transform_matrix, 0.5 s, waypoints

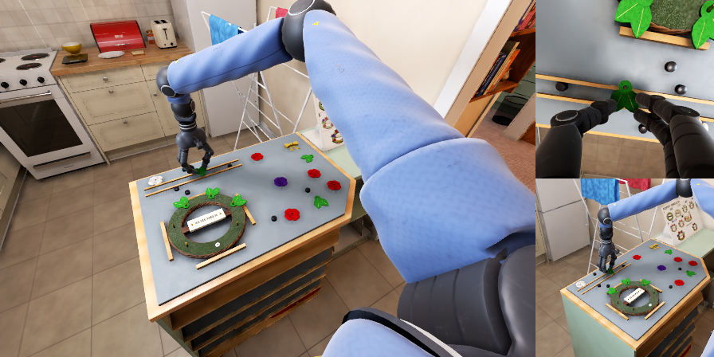R 919 -149 68, 0 0 -100, -9 100 0, 28, tips 0 -25 177, 15 27 179, -15 26 178. Base. Camera 132 -45 681, 64 -35 -68, -48 -88 0
matrix: -0.996 -0.091 0.004 0.919 -0.091 0.996 0.000 -0.149 -0.004 0.000 -1.000 0.068; gripper: 0.028; thumb: 0.000 -0.025 0.177; index: 0.015 0.027 0.179; middle: -0.015 0.026 0.178
base: 0.000 0.000 0.000

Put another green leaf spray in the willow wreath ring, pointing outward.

matrix: -0.801 -0.599 0.001 0.827 -0.599 0.801 -0.001 -0.065 0.000 -0.001 -1.000 0.094; gripper: 0.013; thumb: 0.000 -0.011 0.172; index: 0.015 0.015 0.176; middle: -0.015 0.016 0.176
